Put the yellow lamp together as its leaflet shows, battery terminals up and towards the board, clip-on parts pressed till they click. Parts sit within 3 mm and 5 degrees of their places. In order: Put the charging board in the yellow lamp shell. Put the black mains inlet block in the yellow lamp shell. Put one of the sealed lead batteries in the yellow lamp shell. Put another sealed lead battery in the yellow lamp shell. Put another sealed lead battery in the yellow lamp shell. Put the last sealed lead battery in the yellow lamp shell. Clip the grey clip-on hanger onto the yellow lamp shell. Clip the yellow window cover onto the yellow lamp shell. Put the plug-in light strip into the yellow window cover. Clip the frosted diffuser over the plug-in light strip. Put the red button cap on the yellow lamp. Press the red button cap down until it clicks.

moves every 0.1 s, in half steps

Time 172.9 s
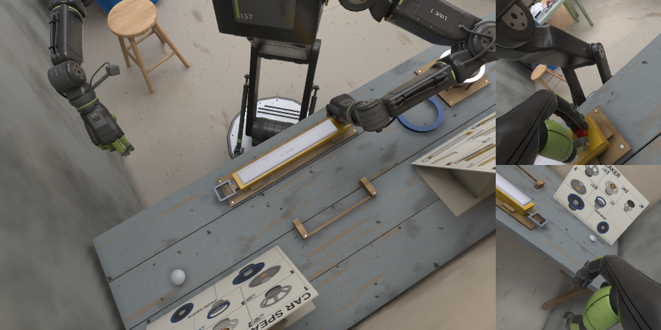C568 R392698350500600500551500414042t515518624i523575625m506575625r490541566l479539560e365645444 L551722377499600500539500408007t514466624i523445625m506443625r490458556l478458551e621659387

hold
hold
Lt501491497i499504498m500505498
Lt500497499i500501499m500502499
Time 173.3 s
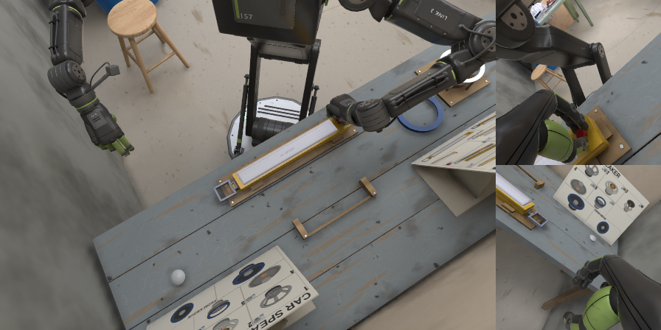C568 R392698350500600500551500414042t515518624i523575625m506575625r490541566l479539560e365645444 L551722377499600500539500408007t514466624i523445625m506442625r490458556l478458551e621659387

Lt500501500i500499500m500499500
Lt500503500i500497500m500497500
Lt501505500i500495500m500495500
Lt501506500i500490500m500494500r500500503l501502502
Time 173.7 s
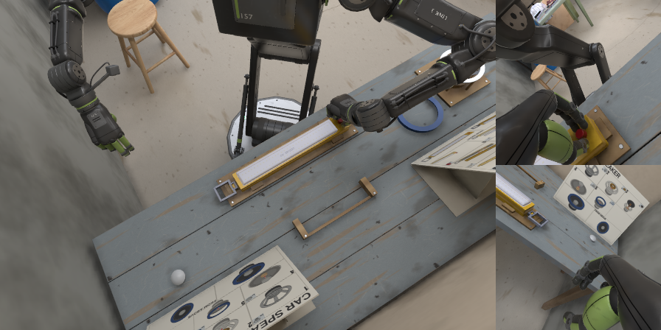C568 R392698350500600500551500414042t515518624i523575625m506575625r490541566l479539560e365645444 L551722377500600500539500408014t513469624i523442625m506438626r490458556l478458551e621659387

Lt501502500i500493500r500501504l500501503
Lt501500500m500498500r500500505l500502506
Lr500500504
L500490502m500501500r500500503l500500503
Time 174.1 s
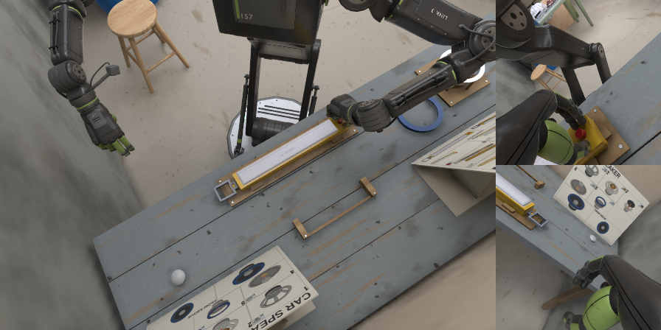C568 R392698350500600500551500414042t515518624i523575625m506575625r490541566l479539560e365645444 L551722376500600500539500408022t515472624i523435625m506434626r490458562l478461557e621659387

L500482502r500500502l501500502
L500478502r500500502
L499480504
L496486511r500501501l500500501
